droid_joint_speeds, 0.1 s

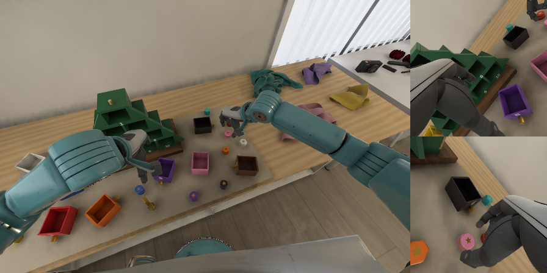R joints 52 38 -56 100 40 -62 25, 546 -147 810, 0 0 -100, 89 46 0, 33, tips 15 14 124, 16 80 125, 6 43 74. L joints 46 32 -53 144 21 -115 67, 389 130 913, 0 0 -100, -100 0 0, 72, tips 15 12 123, 15 -106 124, 6 -43 74. Torso joints 269. Base. Camera 156 -8 1314, 59 -7 -81, -12 -99 0

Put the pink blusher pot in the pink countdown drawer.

[-0.05, -0.02, -0.02, -0.06, -0.04, 0.07, -0.02, 0.68, -0.001, 0.011, 0.000, 0.000, 0.000, 0.000, 0.000, 0.000, 0.000, 0.00, 0.00, 0.00, 0.00, 0.00, 0.00, 0.00, 0.25, 0.000, 0.000, 0.000, 0.000, 0.000, 0.000, 0.000, 0.000, 0.000, 0.000, 0.000, 0.000, 0.00]
